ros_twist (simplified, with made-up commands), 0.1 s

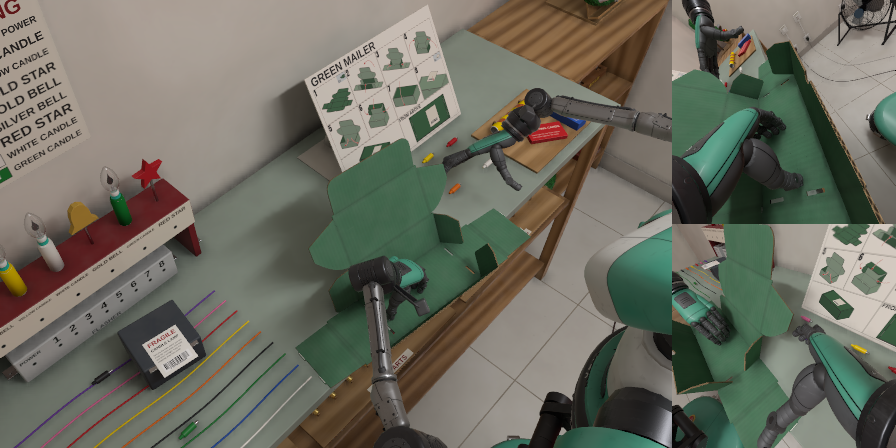R 455 -415 98, -25 60 -76, 96 22 -14, 96, tips 15 -36 106, 21 129 107, 4 131 108, -13 131 104, -31 126 83. L 480 -121 17, 1 -1 -100, 19 98 -1, 76, tips 15 -1 125, 21 -92 125, 4 -92 125, -12 -93 122, -28 -94 108. Base. Camera 221 587 1142, 33 -55 -76, -86 -51 0

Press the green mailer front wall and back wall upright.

right_twist: {linear: {x: -0.066, y: -0.218, z: 0.008}, angular: {x: 0.05, y: -0.02, z: -0.57}}
right_gripper: {position: 0.096}
right_thumb: {thumb_x: 0.000, thumb_y: 0.000, thumb_z: 0.000}
right_index: {index_x: 0.000, index_y: 0.000, index_z: 0.000}
right_middle: {middle_x: 0.000, middle_y: 0.000, middle_z: 0.000}
right_ring: {ring_x: 0.000, ring_y: 0.000, ring_z: 0.000}
right_little: {little_x: 0.000, little_y: 0.000, little_z: 0.000}
left_twist: {linear: {x: 0.000, y: 0.000, z: 0.000}, angular: {x: 0.00, y: 0.00, z: 0.00}}
left_gripper: {position: 0.061}
left_thumb: {thumb_x: 0.000, thumb_y: 0.000, thumb_z: 0.000}
left_index: {index_x: 0.000, index_y: 0.000, index_z: 0.000}
left_middle: {middle_x: 0.000, middle_y: 0.000, middle_z: 0.000}
left_ring: {ring_x: 0.000, ring_y: 0.000, ring_z: 0.000}
left_little: {little_x: 0.000, little_y: 0.000, little_z: 0.000}
cmd_vel: {linear: {x: 0.000, y: 0.000}, angular: {z: 0.00}}
